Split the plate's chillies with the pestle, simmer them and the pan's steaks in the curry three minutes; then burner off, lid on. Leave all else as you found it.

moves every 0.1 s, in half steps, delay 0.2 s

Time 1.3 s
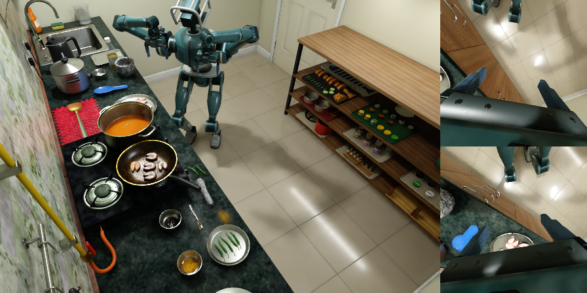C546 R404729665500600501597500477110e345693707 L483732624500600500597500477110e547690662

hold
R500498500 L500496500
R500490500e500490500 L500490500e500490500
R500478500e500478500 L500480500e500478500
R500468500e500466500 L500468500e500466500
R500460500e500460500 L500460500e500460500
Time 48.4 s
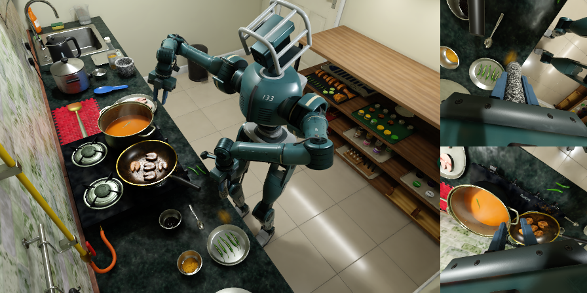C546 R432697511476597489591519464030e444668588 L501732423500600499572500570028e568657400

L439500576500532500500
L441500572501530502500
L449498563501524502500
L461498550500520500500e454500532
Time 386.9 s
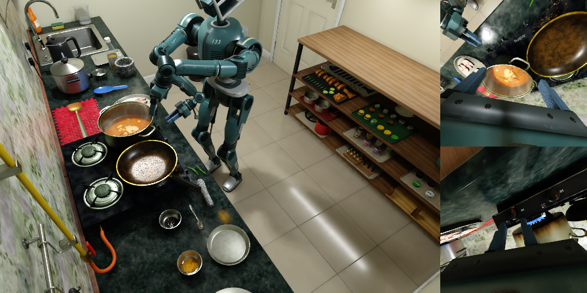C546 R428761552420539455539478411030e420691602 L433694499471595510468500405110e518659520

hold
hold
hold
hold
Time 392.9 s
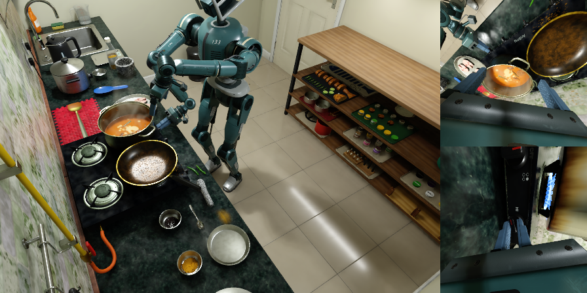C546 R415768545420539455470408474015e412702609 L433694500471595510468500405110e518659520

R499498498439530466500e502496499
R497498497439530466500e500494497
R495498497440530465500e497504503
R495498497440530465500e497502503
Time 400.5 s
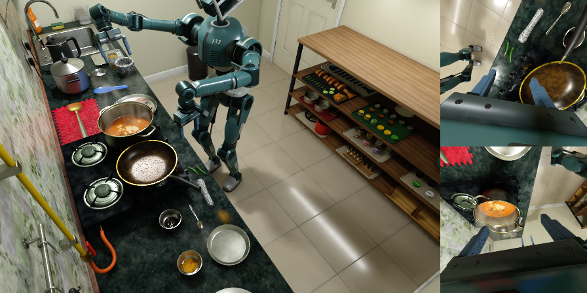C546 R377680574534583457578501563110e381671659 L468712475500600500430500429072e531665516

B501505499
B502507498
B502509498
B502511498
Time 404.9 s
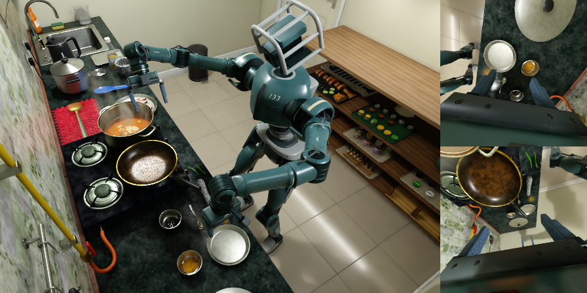C546 R433680477524583451589501545110e456671557 L501712361500600500417500445072e572665386

B508536492
B507535493
B507534493
B507533493
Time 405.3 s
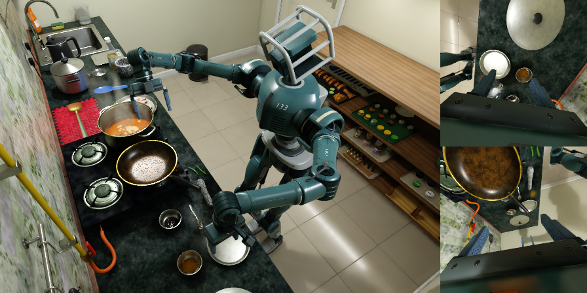C546 R438680465523583450590501543110e463671545 L504712348500600500415500447072e574665371

B507532493
B506530494
B506529494
B506528494
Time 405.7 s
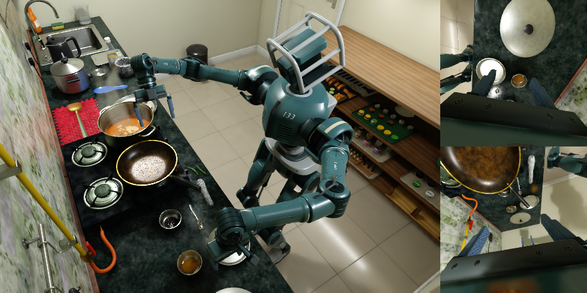C546 R442680455522583450591501541110e468671535 L505712336500600500414500448072e577665358

B505526494
B505524495
B505523495
B505522495
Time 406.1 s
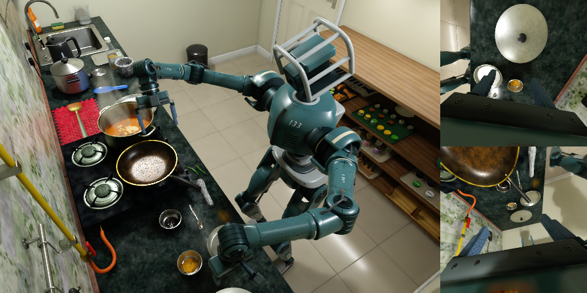C546 R446680446521583449592501540110e473671526 L507712326500600500413500450072e578665347

B504520496
B504518496
B503517497
B503515497
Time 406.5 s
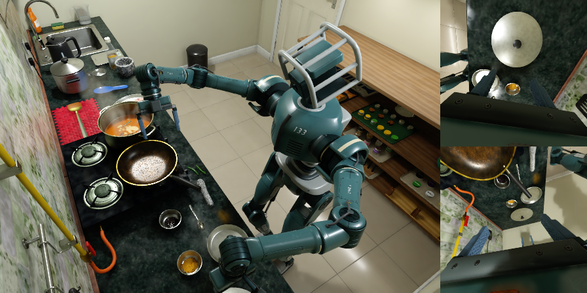C546 R448680439521583449592501539110e476671518 L508712318500600500413500451072e579665339

B503513497
B502511497
B502510498
B502508499
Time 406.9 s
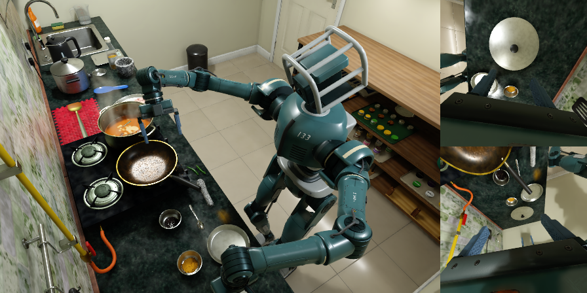C546 R450680434520583449593501538110e479671514 L508712313500600500412500452072e580665333

B501506499
B500504499
hold
hold
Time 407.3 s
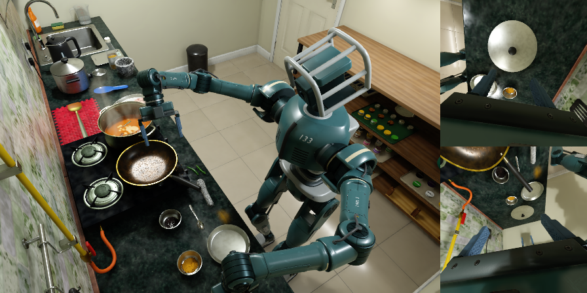C546 R451680432520583449593501537110e480671512 L509712310500600500412500452072e581665331

hold
hold
hold
hold
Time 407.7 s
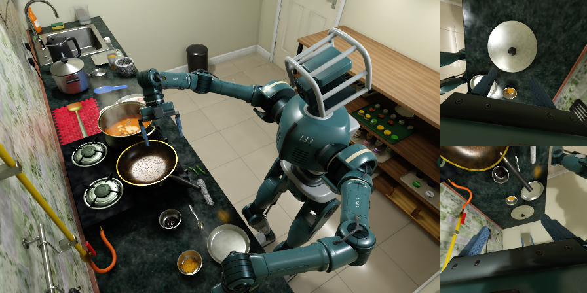C546 R451680432520583449593501537110e480671512 L509712311500600500412500452072e581665331

L502528499
L503556497
L507580496500498500500
L507592496
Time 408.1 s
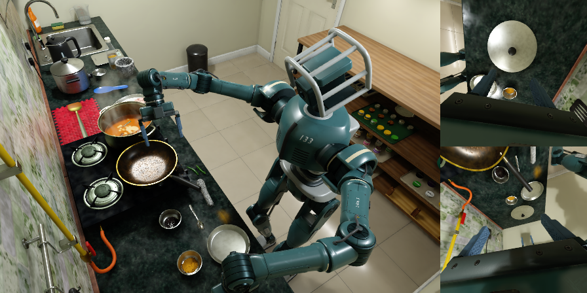C546 R451680432520583449593501537110e480671512 L509716311500600500412500452072e582668330

L507600496
L507598496500498500500
L507600496
L507594496
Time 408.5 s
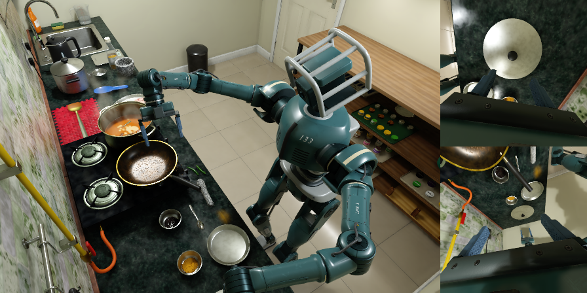C546 R451680432520583449593501537110e480671512 L510735310500600500412500452072e583676328

L506582495
L505562496500498500500
L502534499
L500510500500500500500
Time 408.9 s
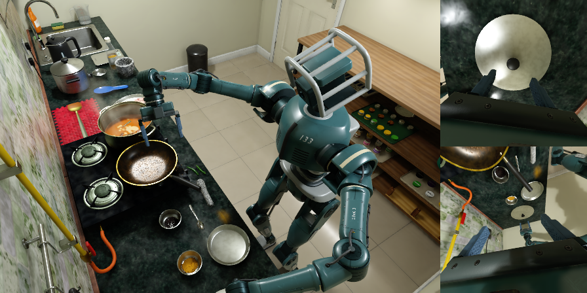C546 R451680432520583449593501537110e480671512 L512754309500600500413500451072e583684327

hold
hold
L500500500
hold
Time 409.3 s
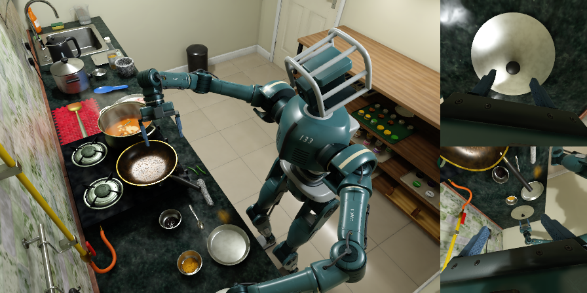C546 R451680432520583449593501537110e480671512 L512757309500600500413500451072e583685327

hold
hold
hold
L501524502500500500496
